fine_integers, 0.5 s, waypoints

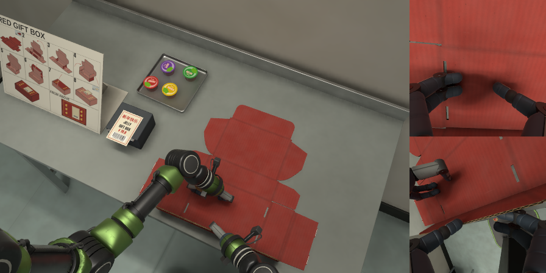R 362 -38 61, 30 33 -90, -27 -87 -41, 51, tips 0 -33 130, 12 37 132, -12 32 131. L 482 64 3, 7 -1 -100, 1 -100 1, 47, tips 0 33 129, 12 -32 131, -12 -32 130. Base. Camera 145 -101 1147, 40 21 -89, 42 -91 -2
36242,-3829,6082,-26941,4688,-3394,5064,0,-3296,12960,1152,3709,13156,-1151,3247,13069,48200,6419,349,31260,183,1169,4745,0,3256,12921,1151,-3247,13100,-1152,-3152,12985,0,0,0

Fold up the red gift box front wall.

41580,-3628,4671,-28230,1106,-2761,4496,0,-3300,12900,1151,2528,12783,-1151,3260,13111,47935,6551,-726,31346,118,1102,5113,0,3564,13227,1152,-3266,13113,-1151,-3297,13405,7,-6,-1
